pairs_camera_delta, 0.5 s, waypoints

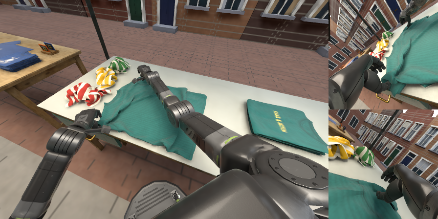R -172 -253 820, -29 12 95, -33 -94 1, 40, tips 15 20 124, 21 75 125, 4 74 125, -13 75 121, -27 77 109. L -326 60 547, -13 32 94, 23 93 -29, 40, tips 15 -19 124, 21 -75 125, 4 -74 126, -13 -75 122, -27 -77 109. Base. Head -25 45. Camera 1325, 4 -65 -76

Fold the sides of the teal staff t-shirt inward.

R: position x=+27 y=-15 z=-74 rotation rx=-1.8 ry=+0.0 rz=-1.6 grip=-1 thumb thumb_x=+0 thumb_y=+0 thumb_z=+0 index index_x=+0 index_y=+0 index_z=+0 middle middle_x=+0 middle_y=+0 middle_z=+0 ring ring_x=+0 ring_y=+0 ring_z=+0 | L: position x=+0 y=-40 z=-56 rotation rx=-2.3 ry=+1.0 rz=+0.3 thumb thumb_x=+0 thumb_y=+0 thumb_z=+0 index index_x=+0 index_y=+0 index_z=+0 middle middle_x=+0 middle_y=+0 middle_z=+0 little little_x=+0 little_y=+0 little_z=+0 | base forward=+0 left=+0 turn_left=+0.0
